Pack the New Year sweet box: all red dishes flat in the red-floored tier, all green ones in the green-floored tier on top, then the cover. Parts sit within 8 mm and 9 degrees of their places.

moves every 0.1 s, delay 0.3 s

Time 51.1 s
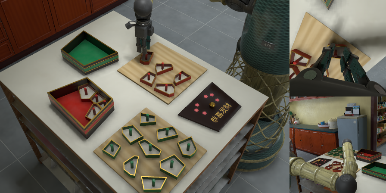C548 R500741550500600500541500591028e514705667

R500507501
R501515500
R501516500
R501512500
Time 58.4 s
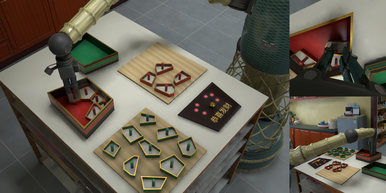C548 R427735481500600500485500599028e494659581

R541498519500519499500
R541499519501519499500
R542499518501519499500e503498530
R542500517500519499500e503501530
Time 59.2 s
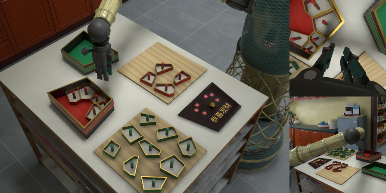C548 R462733496499600500537501593028e497654611

R541500517500519500500e504505522
R541500517500520499500
R541503518500519499500
R542505518501518499500
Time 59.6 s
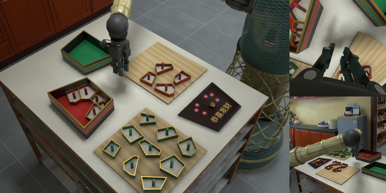C548 R477733503499600500558501581028e498655619

R539509516501515499500e502509516
R531514513500510499500
R521516509500505499500
R512515505
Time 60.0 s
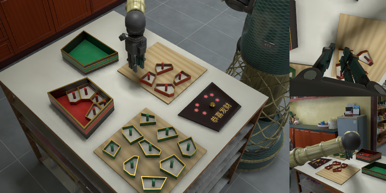C548 R495734510499600500579501562028e500656629

R506510501501501500500
R502504500
R500500500500500500500
hold
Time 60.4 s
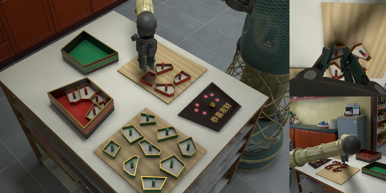C548 R505741515500600500584500554028e500660632

hold
R501507498
R501515498
R501516498
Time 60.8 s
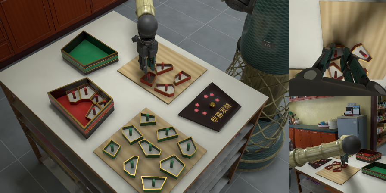C548 R505741515500600500584500554028e500660632

R500512499
R500506500
hold
hold
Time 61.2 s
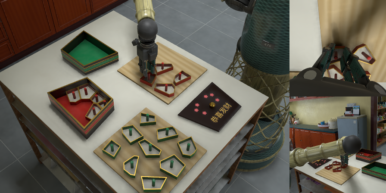C548 R505747514500600500584500554028e500660630

R501499500500500500472
hold
hold
hold
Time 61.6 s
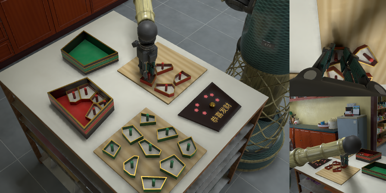C548 R505748514500600500584500554028e500661630

hold
hold
R500489499e501500503
R499476499e502498504
R493463496500497500500e503493502
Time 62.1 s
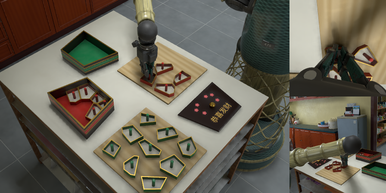C548 R505748514500600500584500554011e500661630

R485458492500493500500e503487497
R478466488500483500500e501487491
R474477487500474500500e499490488
R475488488500468500500e498494487
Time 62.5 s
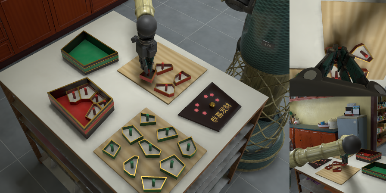C548 R502736513500600500583500556011e501658631

R477493489500466500500e498496489
R479496490500466500500e497499488
R480496490500466500500e497499489
R480498490500466501500e497500489
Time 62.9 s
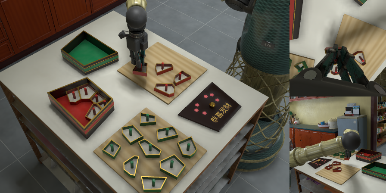C548 R492728508501600500554500584011e500655626

R480499490500467501500
R480499490500466500500
R481499490499466500500
R481500490499466500500e497502490
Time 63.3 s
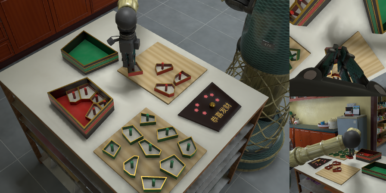C548 R482726504500600500507500600011e499655621

R480500491500466500500e496504488
R479499490500466500500e496504487
R480499490500466500500
R481499490500466501500
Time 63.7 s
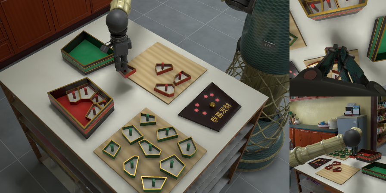C548 R474726500500600500457500590011e497655615

R481499490499466501500
R480500490499466500500e497504487
R480499490500466500500e497505486
R480500490500466500500e497504485
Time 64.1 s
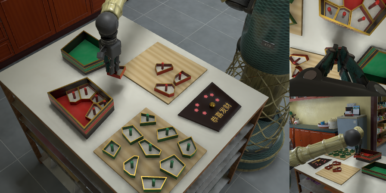C548 R466726496500600501423500563011e496655611

R481499490500466500500e497503485
R481499490500466500500e498503485
R480499490499466501500e498503485
R480500490499466500500e498504485
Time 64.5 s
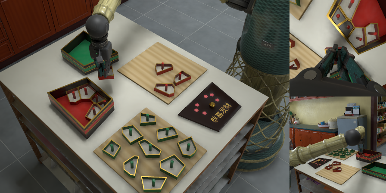C548 R456726492501600500402500518011e495657605

R481499491500466500500e498504484
R481499490500466501500e498504483
R480499490500466501500e499503483
R480499490500466500500e499505482
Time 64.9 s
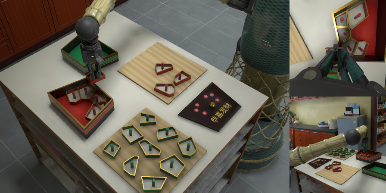C548 R447726488501600500405501467011e494658598

R480500490500466500500
R480500490499466500500
R480500490499466501500
R479499489499466501500e499508479
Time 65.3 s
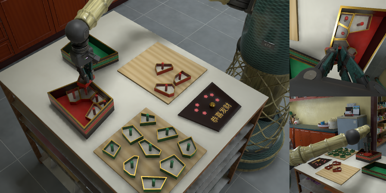C548 R437726483501600500438501421011e493661587

R477500488500467501500
R473503487500472500500
R473504487500478500500
R480505489500487501500
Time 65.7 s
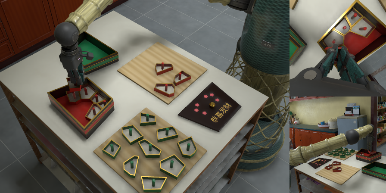C548 R428727479500600500484500401011e493664577

R487505493500495502500
hold
R499500499
R501499499
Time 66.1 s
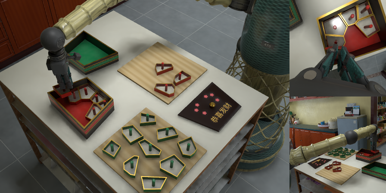C548 R418729474501600500511500401011e494667565

hold
R501500499
R500503500
R499507500
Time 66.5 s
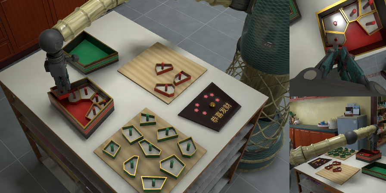C548 R417729473500600500512500401011e494667565

R498512500
R497514500
R497514500
R498512500
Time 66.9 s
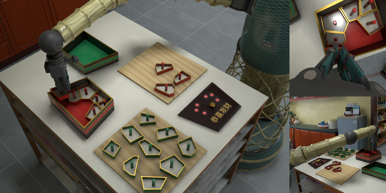C548 R416731473500600500512500401011e494668564

R500507500e498507500
hold
hold
hold
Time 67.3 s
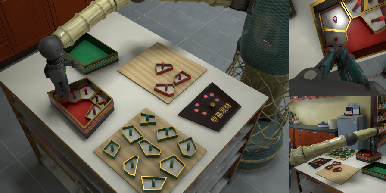C548 R415737473500600500512500401011e494671563

hold
hold
hold
R500500500
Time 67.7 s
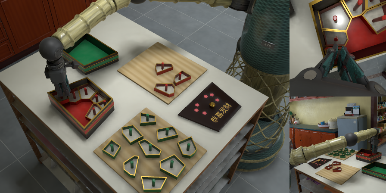C548 R415738473500600500512500401011e494672563

R500501500
R500503500
R501505500
R501505500
R501505500
R501505500
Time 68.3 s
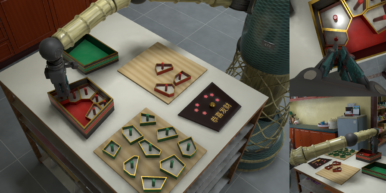C548 R414739473500600500512500401011e494673563

R501505500
R501505500
R501504500
R501503499
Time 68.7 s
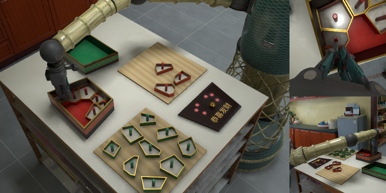C548 R415742473500600500512500401011e494674563

R500501499
hold
R501499500
hold
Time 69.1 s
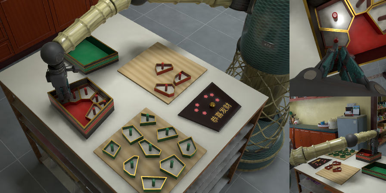C548 R415744473500600500512500401011e493674563

R501499500500500500510
R501499500500500500507
hold
hold
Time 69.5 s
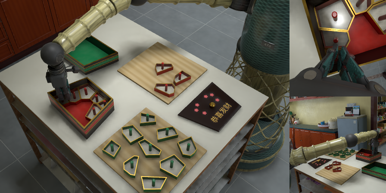C548 R415744473500600500512500401011e493675563

R501495500
R503484501
R511475505500503500510
R528474514500509500500e497482539
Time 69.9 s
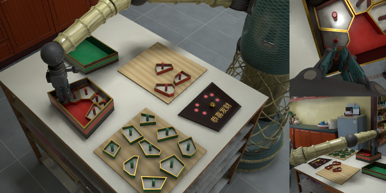C548 R415744473500600500512500401018e493675563

R542478522500516500500e496482555
R546486524500525500500
R545494522500531499500
R543499520500534499500
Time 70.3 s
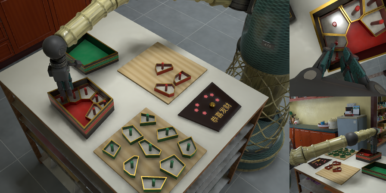C548 R422735477499600500502500400028e492667578

R541499522501535499500e501498538
R541499522501535499500
R541500521500535499500
R541500521500535499500
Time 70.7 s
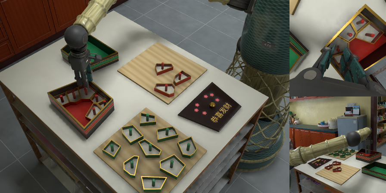C548 R439733485499600499464499407028e493663593

R541499521500535499500
R541499521501535499500e504504530
R541500520501535499500e504506528
R541501521500535499500e505506528
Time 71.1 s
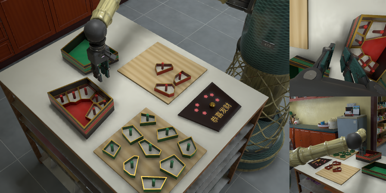C548 R458733496499600499419499442028e495662612

R541500521500535499500e505507526
R541499521501535499500e505507525
R540499520501535499500e505508523
R540500520501535500500
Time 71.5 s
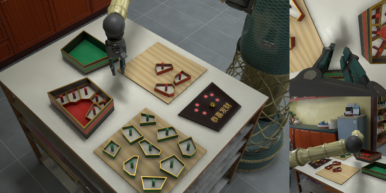C548 R476733505499600499401499490028e497665624

R541500521501535500500
R541500521500535499500
R542501521500535499500
R543505522501533499500
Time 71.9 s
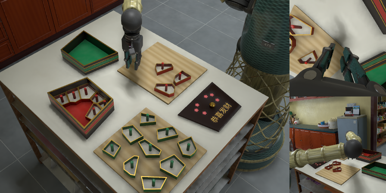C548 R493733514499600500409499540028e499669635

R541509521501528499500
R535513518500519499500
R526516513500511499500
R515516507501505500500
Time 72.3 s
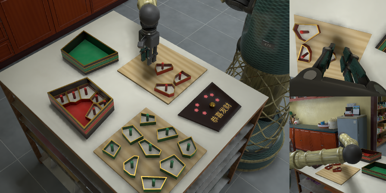C548 R511734523499600500439500579028e502674644

R507513503501502500500
hold
R500501500
hold
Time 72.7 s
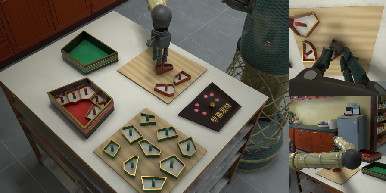C548 R520741528499600500451500587028e502677646

hold
R501507499
R501514500e499506499
R500515500
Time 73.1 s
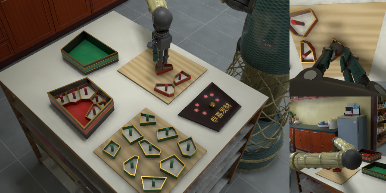C548 R520741528500600500451500587028e502678646

R500512500
R501506500
hold
hold
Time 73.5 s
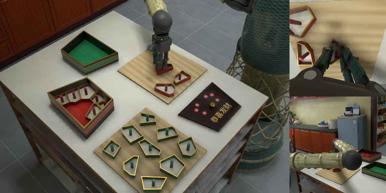C548 R520746528500600500451500587028e502679646

R500500499500500500472
hold
hold
hold
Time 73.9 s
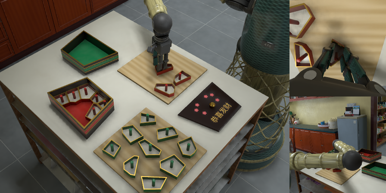C548 R520748528500600500451500587028e502679646

hold
hold
R501488500
R499475499
R492462494500501500500
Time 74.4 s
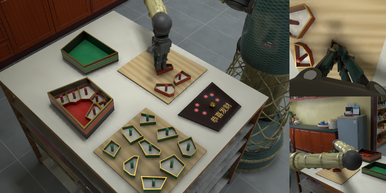C548 R520748528500600500451500587011e502679646

R483457488500502500500
R472464480501506500500
R462475473501511500500
R457487470500516500500e493480473
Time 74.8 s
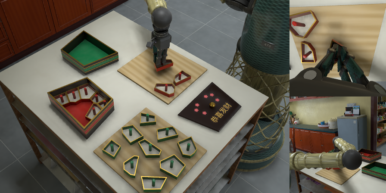C548 R518736526500600500452500588011e502675645

R456494470499518501500e493485472
R457499471499519501500
R457500470500520501500
R457500470500520501500
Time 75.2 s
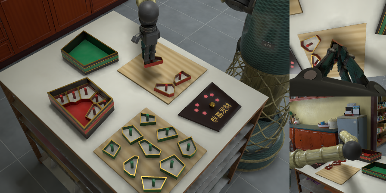C548 R504727516501600501465500594011e500667636

R456500470500520501500e495488467
R456501471499520502500e495492466
R456501471499520502500e496491464
R457500470500520501500e497491462
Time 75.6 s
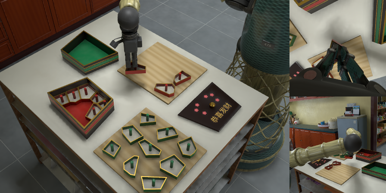C548 R482726502501600501497499600011e497658618

R457500470500520501500e498492459
R457501470500519502500e498495458
R456500471500519502500e499498457
R456500471499520501500e500500455
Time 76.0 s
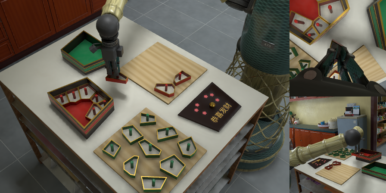C548 R463726490502600501527499596011e496654601

R456501470499520501500e501503452
R457502470500518502500e502506449
R458503471500516502500e503511448
R463504475500511501500
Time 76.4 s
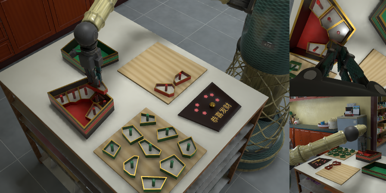C548 R444726477502600500553499585011e496654581

R470505480500507501500
R479506486
R488507491
R494505497
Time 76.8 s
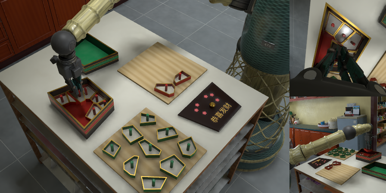C548 R427727465502600500569499572011e497660560

R499501498500500501500
hold
hold
R500503501
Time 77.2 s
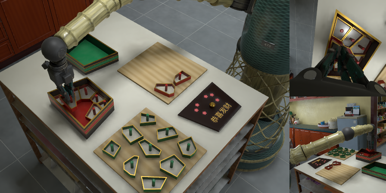C548 R422730462501600500571500571011e498662554

R500508501
R500512500
R500514499
R500514499
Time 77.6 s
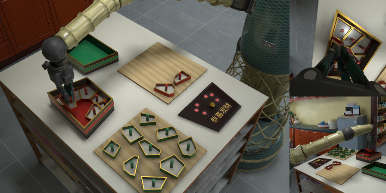C548 R422731462500600500571500571011e498663554

R500512499e498509500
R501507499
R501502500
hold
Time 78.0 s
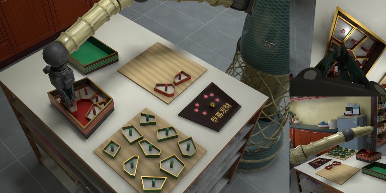C548 R422736462500600500571500571011e498665553

hold
hold
hold
hold
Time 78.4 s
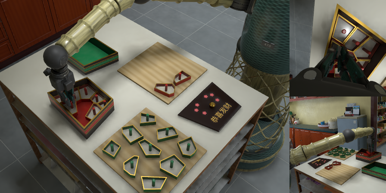C548 R422738462500600500571500571011e497667554

R501500499
R501502499
R500504500
R500504500
R500504500
R499504500
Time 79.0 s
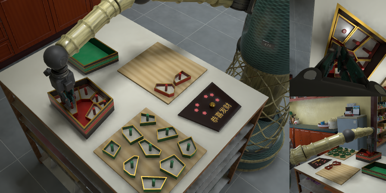C548 R422739461500600500571500571011e497667553

R498504501
R498504501
R499504501
R500504500
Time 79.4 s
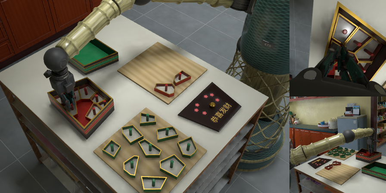C548 R421741461500600500571500571011e497668553

R500504500
R501504500
R501502500
hold
